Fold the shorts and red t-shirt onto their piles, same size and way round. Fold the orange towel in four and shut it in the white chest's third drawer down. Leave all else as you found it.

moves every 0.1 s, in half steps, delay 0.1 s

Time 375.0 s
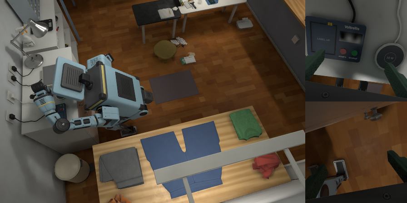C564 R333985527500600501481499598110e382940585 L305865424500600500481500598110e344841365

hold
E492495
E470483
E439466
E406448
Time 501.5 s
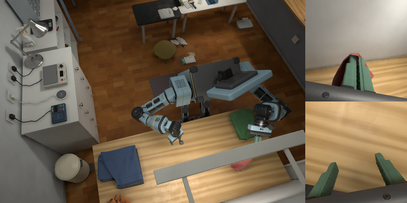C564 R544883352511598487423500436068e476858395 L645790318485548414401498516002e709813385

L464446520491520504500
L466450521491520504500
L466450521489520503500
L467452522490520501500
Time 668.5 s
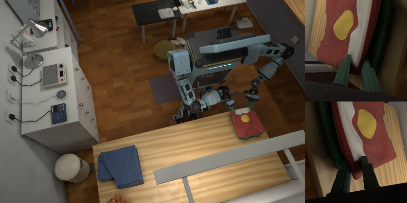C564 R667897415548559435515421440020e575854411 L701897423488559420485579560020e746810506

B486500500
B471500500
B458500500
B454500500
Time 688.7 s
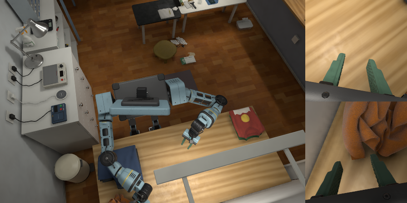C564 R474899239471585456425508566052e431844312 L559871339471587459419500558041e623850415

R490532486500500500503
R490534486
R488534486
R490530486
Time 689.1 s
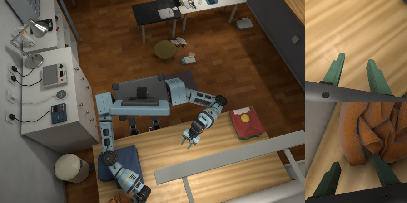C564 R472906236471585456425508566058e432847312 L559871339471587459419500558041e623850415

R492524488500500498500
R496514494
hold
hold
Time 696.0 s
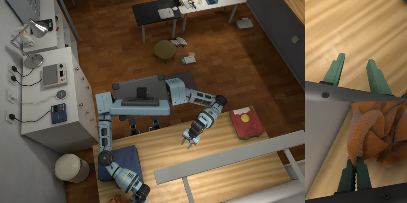C564 R471892236471582451421508561005e428841311 L559870339471587459419500558041e623850416

R506440508498494504500
R508440510496494504500
R508438512496494504500
R510436512498492504500e494464498
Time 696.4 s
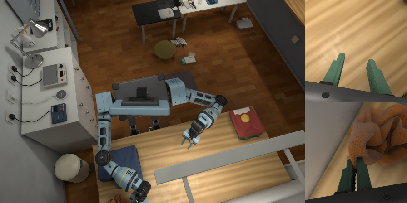C564 R473880238471581448418507557005e425835310 L559871339471587459419500558041e623850416

R510436512498492504500e498462498
R510436512496492504500e496466500
R512434512494486504500e490468500
R514432514494480504500e484468500
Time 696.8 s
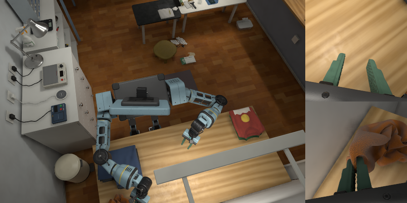C564 R475866241472579445415506552005e424828310 L559870339471587459419500558041e623850416

R518432514492476504500e480468502
R522430516492474504500
R522430518492474504500
R524430520492472502500
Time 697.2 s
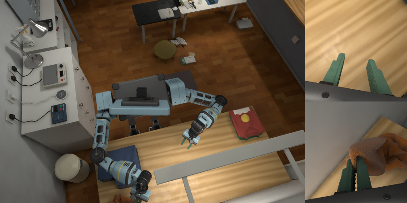C564 R479851244480575437407506537005e421821310 L559870339471587459419500558041e623850416

R526430522492472502500
R528430522492472504500
R530430524492472504500e492464508
R530430526490470504500e488462508
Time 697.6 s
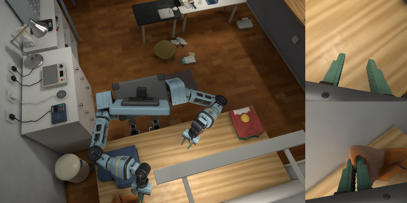C564 R484836248492570429402506517005e418815311 L559871339471587459419500558041e623850416

R530430528490470504500
R530430528492472504500
R532432528492472504500
R532432528492472504500
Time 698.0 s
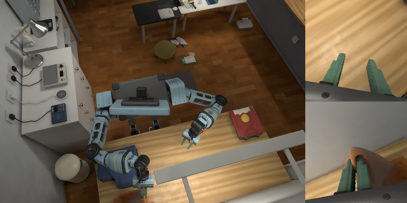C564 R491821254506566425400503495005e417808312 L559871339471587459419500558041e623850415

R530434530492472502500
R528432530492472500500e494470510
R526436530492472498500
R526434530492474496500
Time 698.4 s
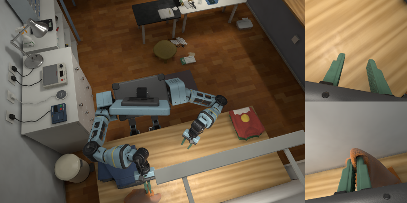C564 R498806260521561424403500474005e416802314 L559871339471587459419500558041e623850415

R526438532494474494500
R526438534494476494500
R524438534494476496500
R524440534494476496500e500476510
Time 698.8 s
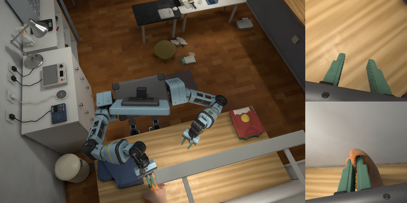C564 R503793267537556426410502457005e416798316 L559871339471587459419500558041e623850415

R524442534494476494500
R522446532494476494500
R522446534494476496500
R520446534494478496500
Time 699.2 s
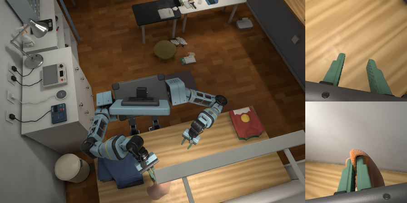C564 R508780274552552432419503441005e416794317 L559871339471587459419500558041e623850415

R520450534494480496500
R520452532494480496500
R520454532494480496500
R516456530494482496500
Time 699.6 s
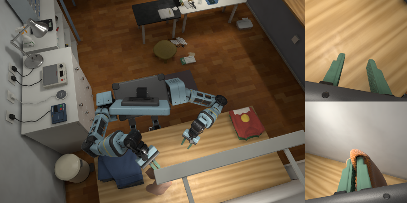C564 R513769281563548439429502429005e418791319 L559871339471587459419500558041e623850415

R516458530496482496500
R516462528496484496500
R514464528496484496500
R512466526496484498500e506486508
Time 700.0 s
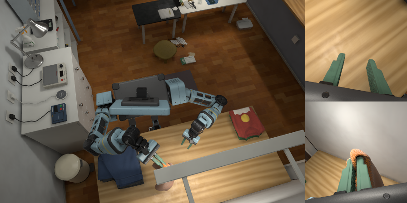C564 R516760288572544446439501421005e421789320 L559871339471587459419500558041e623850415

R512468524496486498500e506484510
R512472522496488498500
R508484514
hold
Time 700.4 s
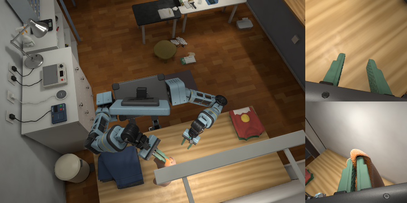C564 R519753293578541453448500415005e423786322 L559871339471587459419500558041e623850415

hold
R498500498
hold
hold
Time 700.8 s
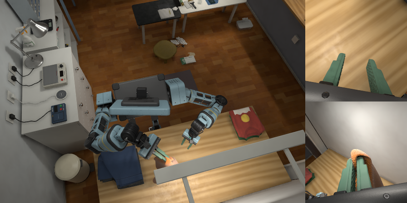C564 R519753293578541453448500414005e423785322 L559871339471587459419500558041e623850415

hold
hold
R500494502e506502496 L500494500e500492502
R500478504e516498496 L500480500e498482502
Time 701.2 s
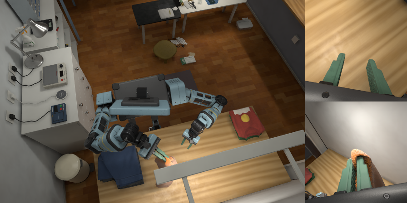C564 R519753293578541453448500414005e423785322 L559871339471587459419500558041e623850415

R500462506498500498500e520486498 L500466500e496472502
R498450506e520474502 L500454500498500500500e496464502
R498440506498500500500e522464508 L500442500e496460500
R498442506e520460510 L500442500e494458500
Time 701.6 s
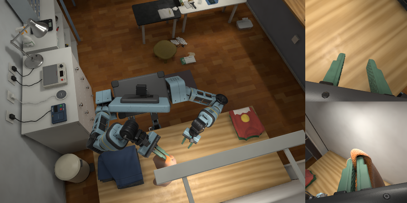C564 R519745294578540452448500414005e427782322 L559863339471586459419501558041e623844416

R500448504498500500500e512460510 L500450500500500500500e494456504
R500450502e508458512 L500452500e494454506
R498452502e506460514 L500454500498500500500e494454508
R498456504e506464514 L500458502e494458508
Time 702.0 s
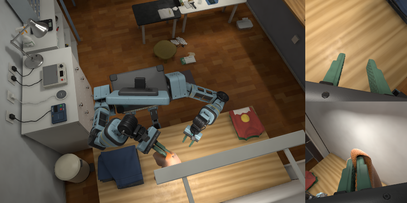C564 R519733296578539452448498414005e430773324 L559851339471586458419501558041e621835416

R500464502e506470514 L500464502e492464508
R500462502e506468516 L500464500e490462508
R502464500e506468520 L500464500e488460508
R502468496e508470524 L500466500e488462510
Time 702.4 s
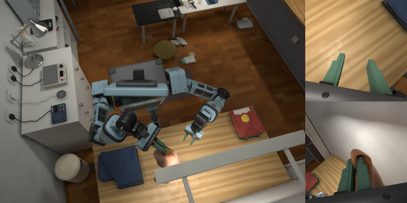C564 R518724296578539452448498414005e432765328 L559843339471586457419502558041e620826418

R502478490e510478524 L500476500502500500500e484468510
R504492486502500500500e510488524 L500490500504500500500e484476512
R504508482504500500500e512502512 L500504500504500500500e488492506
R504516484 L500510500
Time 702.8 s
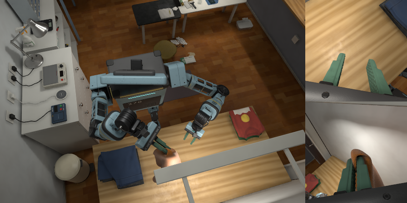C564 R519718295578540452449499414005e434760333 L559837339471586458419501558041e617819420

hold
hold
hold
L498496502500500500500
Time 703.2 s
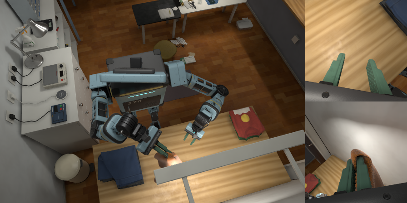C564 R520721292578541453448500414005e435761333 L559839339471587459419500559041e616820420

L500498500
hold
hold
E511493
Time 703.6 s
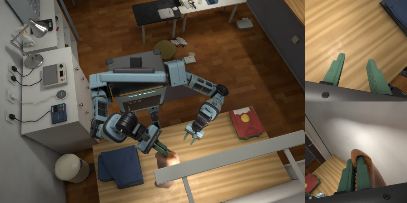C564 R520721293578541453448500414005e435761333 L559838339471587460419500559041e616820420

E532479
E553466
E558463
E542473
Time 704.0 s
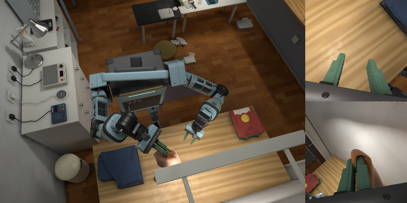C564 R519720293578541453448500414005e435761333 L559838339471587460419500559041e616820420

hold
hold
hold
hold
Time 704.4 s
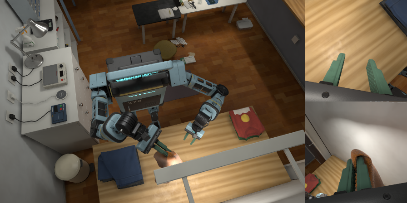C564 R519720293578541453448500414005e435761333 L559838339471587460419500559041e616820420

hold
hold
hold
hold
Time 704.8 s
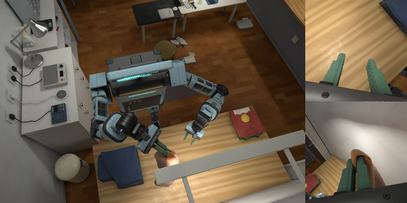C564 R519720293578541453448500414005e435761333 L559838339471587460419500559041e616820420

hold
hold
hold
hold
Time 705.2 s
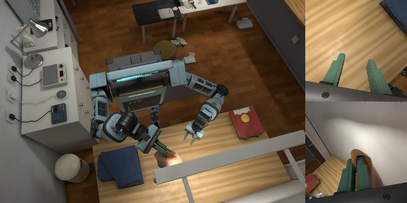C564 R519720293578541453448500414005e435761333 L559838339471587459419500559041e616820420

hold
hold
hold
hold
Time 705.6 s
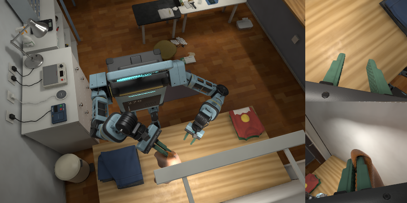C564 R519720293578541453448500414005e435761333 L559838339471587459419500559041e616820420

hold
hold
hold
hold
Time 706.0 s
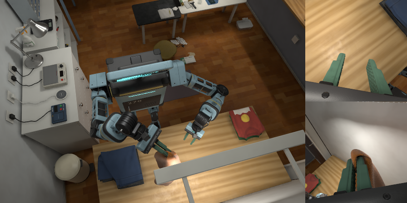C564 R519720293578541453448500414005e435761333 L559838339471587459419500559041e616820420

hold
hold
hold
hold
